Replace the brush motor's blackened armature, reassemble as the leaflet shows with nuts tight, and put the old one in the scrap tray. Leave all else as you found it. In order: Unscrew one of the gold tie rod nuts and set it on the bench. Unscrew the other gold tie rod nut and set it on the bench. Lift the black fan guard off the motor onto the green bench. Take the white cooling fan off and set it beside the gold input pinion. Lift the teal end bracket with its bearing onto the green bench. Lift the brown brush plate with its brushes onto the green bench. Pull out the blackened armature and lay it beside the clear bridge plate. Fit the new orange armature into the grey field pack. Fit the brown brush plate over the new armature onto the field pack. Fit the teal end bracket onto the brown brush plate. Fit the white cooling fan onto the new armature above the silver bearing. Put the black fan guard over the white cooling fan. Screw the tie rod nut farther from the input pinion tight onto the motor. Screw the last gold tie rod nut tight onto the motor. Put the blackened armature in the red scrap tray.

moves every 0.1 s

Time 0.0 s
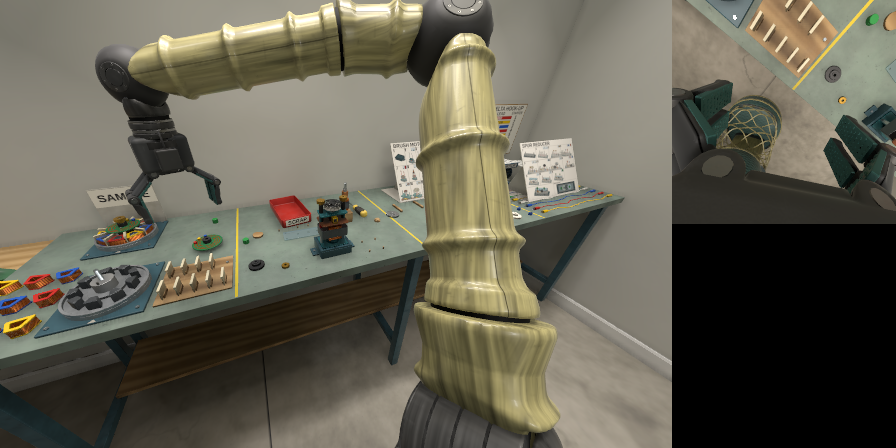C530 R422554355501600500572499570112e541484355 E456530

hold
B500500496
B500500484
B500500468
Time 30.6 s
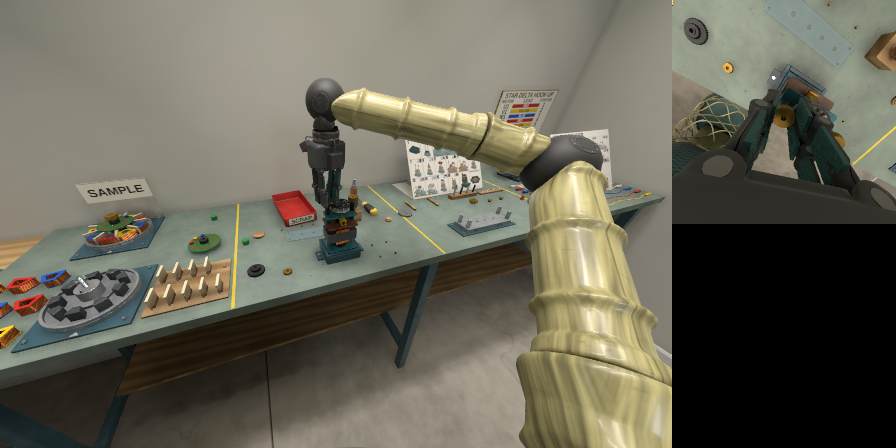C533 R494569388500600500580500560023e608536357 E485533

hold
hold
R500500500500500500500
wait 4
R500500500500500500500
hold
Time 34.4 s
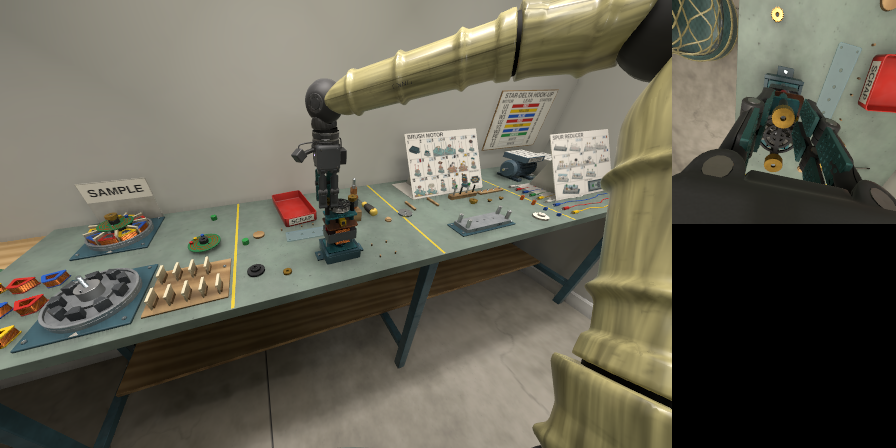C533 R495569388500600500486500599034e595487327 E485533

R500499500500531500500
R500499499500510500500
R500500500
hold
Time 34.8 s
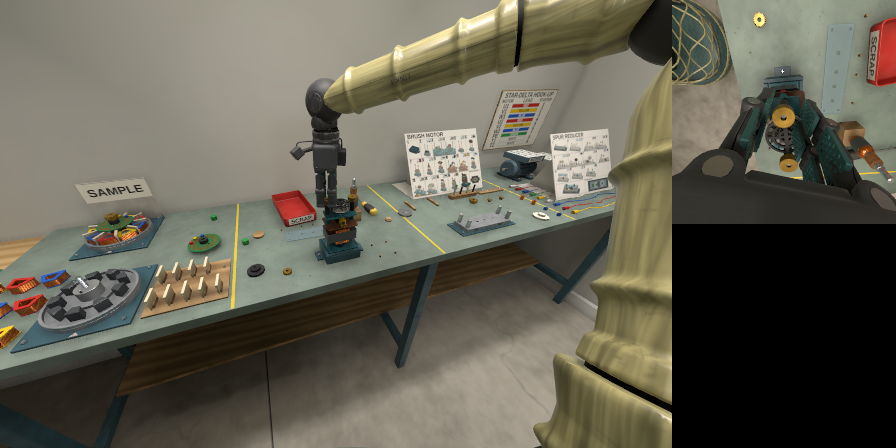C533 R495569388500600500504500600034e592483324 E485533

hold
hold
hold
hold
hold
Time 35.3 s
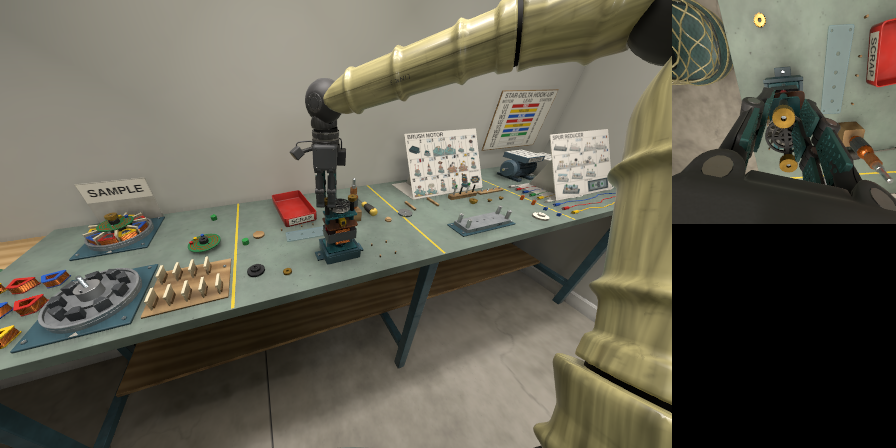C533 R495569388500600500504500600034e592483324 E485533

R499500499500477500466e509513511
R499500500500454500500
R501501501500447500500
R501501500500446500500
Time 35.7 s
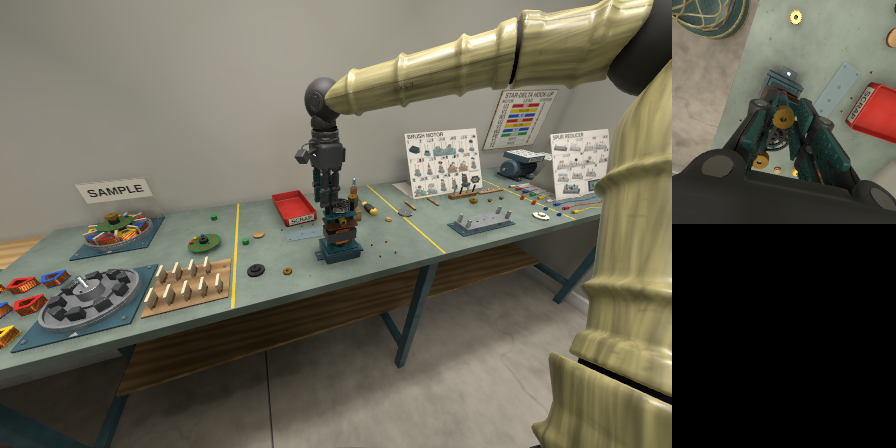C533 R494569388500600499442500582023e598490330 E485533

R500501501500445500500
R500501501500446500500
R500501501501446500500e511525517
R500501501501446500500
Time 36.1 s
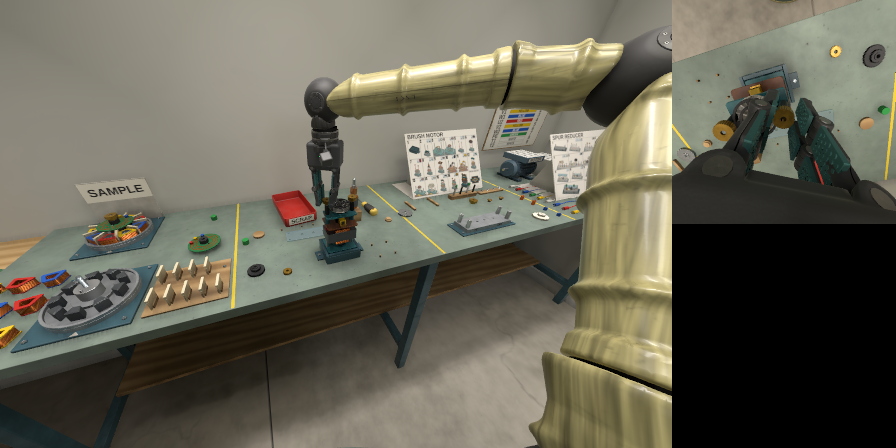C533 R494569388501600499401501512023e603501338 E485533

R500501501500446500500
R499501501500446500500
R499501501500446501500
R499501501500447501500
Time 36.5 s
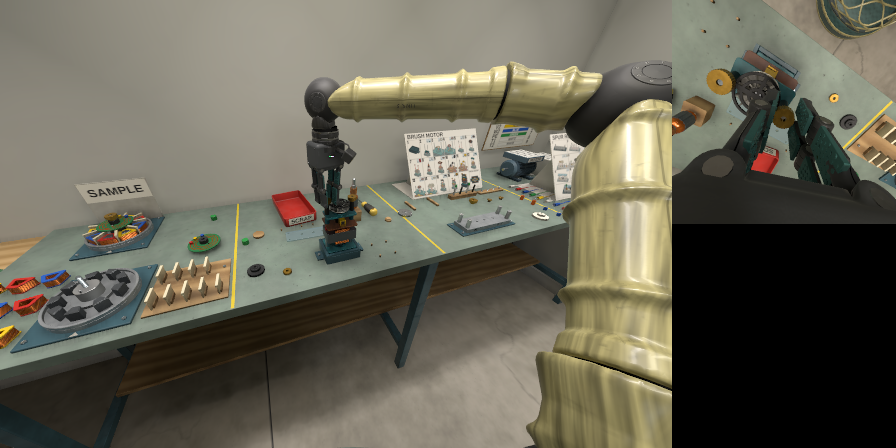C533 R494569388501600499424500435023e605510343 E485533

R498501501500448500500
R498501501500449500500e504520512
R498501500500448501500
R498501500500448501500
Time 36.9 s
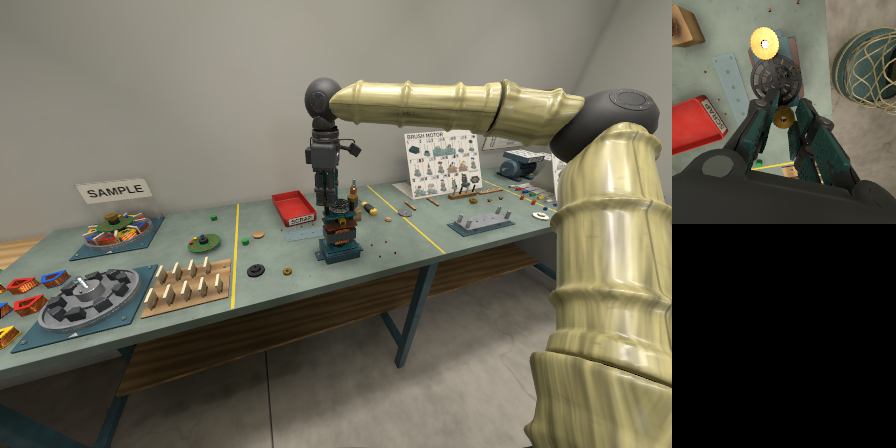C533 R494569388501600500493500400023e607518348 E485533

R498501500500448501500
R497501499500448500500
R498501499500448500500
R498501499500448500500e501518509
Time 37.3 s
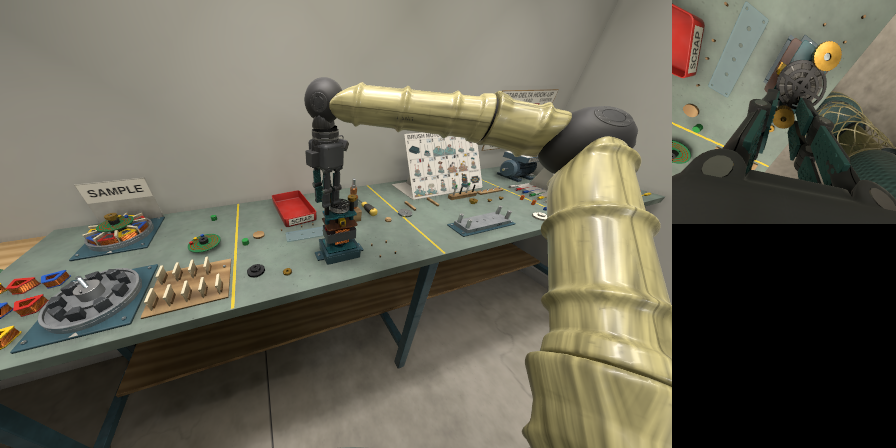C533 R494569388501600500566499425023e608524351 E485533

R498501498500448501500
R498501498500448501500
R498501498500448500500
R498501498500448500500
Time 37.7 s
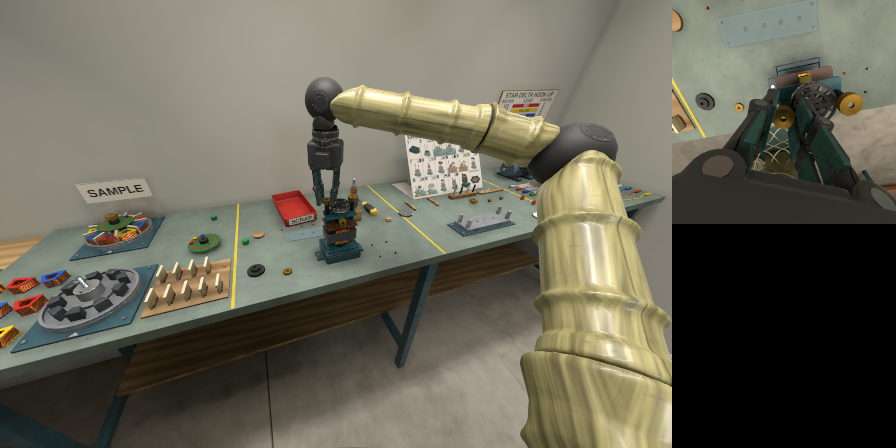C533 R494569388500600500600500494023e608530354 E485533

R499501498500448500500
R499501498500448500500e500516507
R499501498500454500500
R499502498499474500500
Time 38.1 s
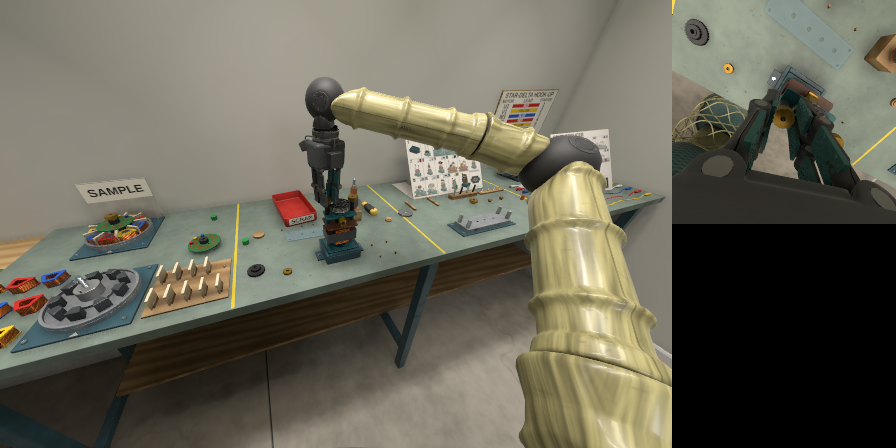C533 R494569388500600500583500556023e608536357 E485533

hold
hold
R500500500500500500500
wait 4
R500500500500500500500
hold
hold
hold
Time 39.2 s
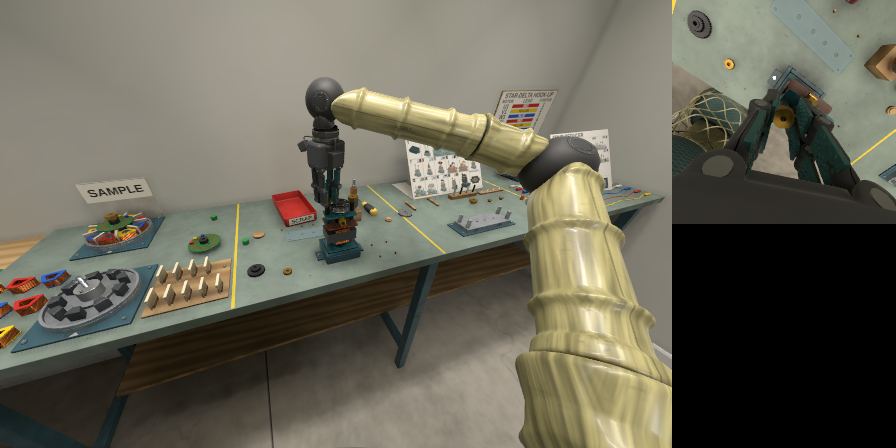C533 R494569389499600500578500563023e608537357 E485533

R500500499500521499510
R500501498499541499500
R500501498499549500500
R499500499500551500500
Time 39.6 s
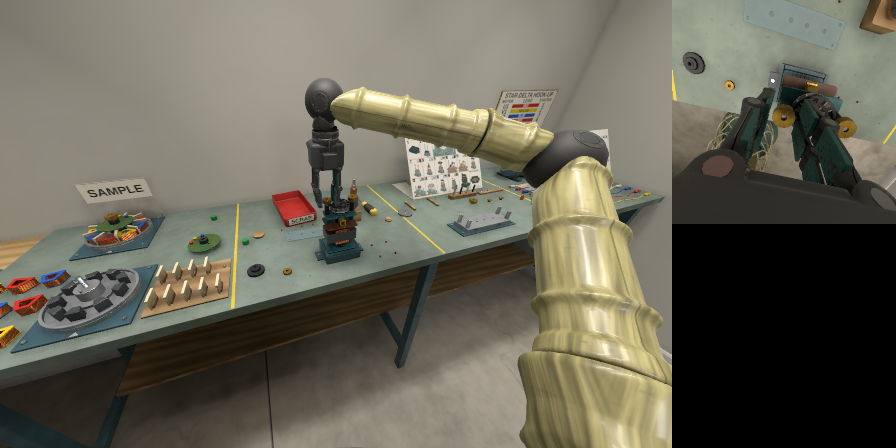C533 R494569388500600500598500518033e608533355 E485533

R499499500500552500500e500489495
R499500500500552500500
R500500500500551500500
R500499500500551500500
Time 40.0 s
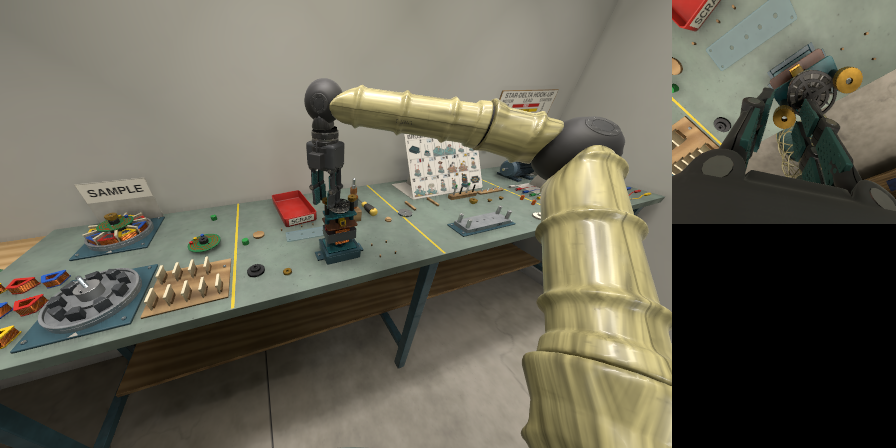C533 R494569388500600500582500442033e608527353 E485533

R499499500500552500500
R500500500500552500500
R500500499500551500500e499487493
R500499499500552500500
